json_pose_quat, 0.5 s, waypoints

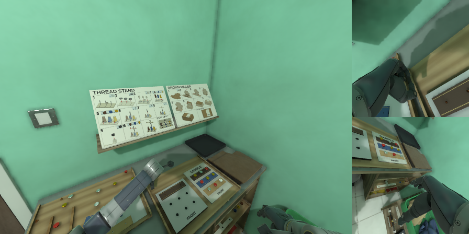R 345 -364 107, 5 -4 -100, 95 -31 6, 96, tips 15 -12 123, 21 106 124, 4 106 125, -13 107 122, -28 104 102. L 634 82 54, 0 1 -100, -90 -44 0, 10, tips 17 -29 106, 18 -64 108, 6 -44 75, -10 -40 66, -22 -39 60. Base. Camera 126 -11 635, 94 -10 -34, -10 -99 0
{"right": {"position": [0.345, -0.364, 0.107], "rotation": [0.030, 0.808, 0.588, 0.007], "gripper": 0.096, "thumb": [0.015, -0.012, 0.123], "index": [0.021, 0.106, 0.124], "middle": [0.004, 0.106, 0.125], "ring": [-0.013, 0.107, 0.122], "little": [-0.028, 0.104, 0.102]}, "left": {"position": [0.634, 0.082, 0.054], "rotation": [0.004, -0.848, 0.530, 0.003], "gripper": 0.010, "thumb": [0.017, -0.029, 0.106], "index": [0.018, -0.064, 0.108], "middle": [0.006, -0.044, 0.075], "ring": [-0.010, -0.040, 0.066], "little": [-0.022, -0.039, 0.060]}, "base": [0.000, 0.000, 0.000]}

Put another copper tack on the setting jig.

{"right": {"position": [0.345, -0.363, 0.107]}, "left": {"position": [0.651, 0.174, 0.035], "rotation": [0.001, -0.840, 0.542, -0.001], "gripper": 0.009, "thumb": [0.018, -0.029, 0.106], "index": [0.018, -0.061, 0.107], "middle": [0.006, -0.044, 0.074], "little": [-0.021, -0.039, 0.060]}}
